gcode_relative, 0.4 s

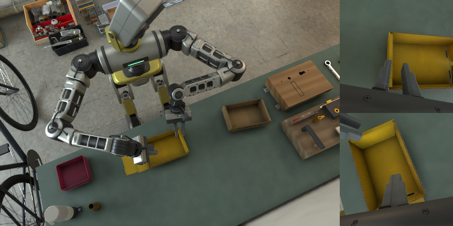R 486 -52 94, 8 52 -85, 99 -16 0, 0. L 439 87 87, 60 -14 -79, -18 -98 3, 20. Base. Camera 740 -31 1081, -38 10 -92, 33 94 -4

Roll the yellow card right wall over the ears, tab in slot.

T1 G91 G1 X-9.5 Y-51.5 Z-3.1 A-1.5 B0.1 C-15.9 S0.3
T2 G91 G1 X13.7 Y-13.7 Z2.6 A1.8 B1.3 C-16.1 S10.3
